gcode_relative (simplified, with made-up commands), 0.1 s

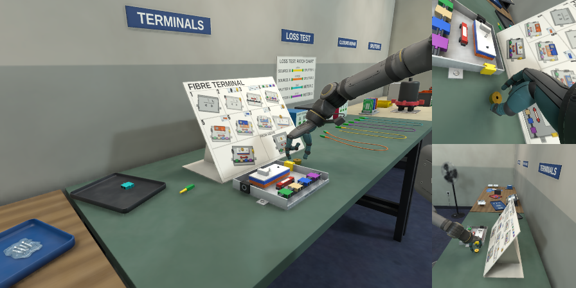R 293 -482 29, 0 0 -100, 99 12 0, 23, tips 13 15 105, 13 64 105, 5 37 62. Base. Camera 410 302 292, 18 -95 -27, -98 -17 -5

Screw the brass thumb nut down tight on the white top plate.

G91 G1 X0.5 Y0.1 Z-1.9 A0.0 B0.0 C0.0 S17.0
M100 (thumb) 0.0 0.9 0.0
